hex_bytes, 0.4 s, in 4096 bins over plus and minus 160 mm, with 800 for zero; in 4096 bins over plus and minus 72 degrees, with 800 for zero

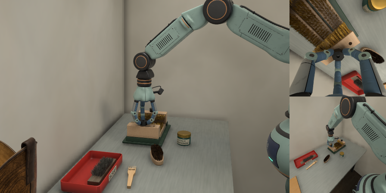R 0 428 1324, -1 100 -1, 12 -1 -99, 28, tips 0 -20 146, 20 11 146, -20 12 146. Base. Camera 529, 0 24 97, 100 -1 0

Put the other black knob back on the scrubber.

80680A806803800DA4E9680080E7F37E87F47F580F7F67F3800800800
